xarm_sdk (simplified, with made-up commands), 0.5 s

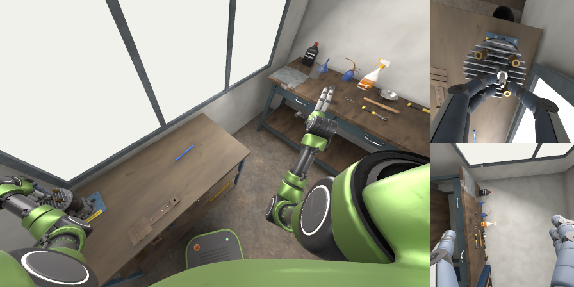R 548 -613 536, 77 -64 0, 0 0 100, 126, tips 0 -87 139, 12 86 140, -12 85 140. L 494 733 289, 0 -1 -100, 80 60 0, 18, tips 0 18 146, 12 -17 147, -12 -17 146. Base. Camera 104 -15 1029, 56 -12 -82, -22 -98 0
right.set_servo_cartesian([547.7, -613.0, 535.7, 89.9, 0.1, 50.1])
right.set_gripper_position(850)
right.move_thumb(0.0, -86.9, 138.9)
right.move_index(11.5, 85.6, 139.5)
right.move_middle(-11.5, 85.4, 139.9)
left.set_servo_cartesian([493.7, 733.2, 288.7, -179.7, 0.4, 126.5])
left.set_gripper_position(120)
left.move_thumb(0.0, 18.1, 145.6)
left.move_index(11.5, -17.0, 146.5)
left.move_middle(-11.5, -16.6, 146.3)
base.move(0.0, 0.0, 0.0)

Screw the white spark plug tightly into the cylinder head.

right.set_servo_cartesian([547.5, -612.8, 535.9, 89.9, 0.0, 50.1])
right.set_gripper_position(847)
right.move_thumb(0.0, -86.8, 139.0)
right.move_index(11.5, 86.6, 138.8)
right.move_middle(-11.5, 85.5, 139.3)
left.set_servo_cartesian([493.5, 733.0, 288.4, -179.8, 0.3, 125.4])
left.set_gripper_position(60)
left.move_thumb(0.0, 13.1, 145.6)
left.move_index(11.5, -12.0, 146.5)
left.move_middle(-11.5, -12.6, 146.3)
base.move(0.1, 0.2, 0.0)
